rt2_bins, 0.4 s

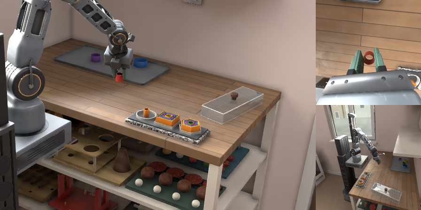R 457 -116 102, 35 11 -93, 28 -96 -1, 28. Base. Camera -1087 -1094 827, 80 42 -42, 49 -87 7

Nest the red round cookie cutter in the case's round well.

0 90 63 128 128 128 122 194 128 128 128
